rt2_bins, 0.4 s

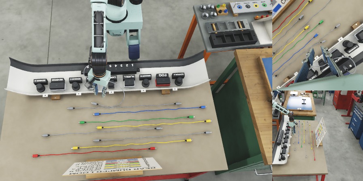R 579 -110 157, 13 -7 -99, -42 -91 1, 30. Base. Camera 1132 -18 1397, -41 8 -91, 8 100 5

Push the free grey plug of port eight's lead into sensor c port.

0 136 126 127 145 170 212 198 128 128 128
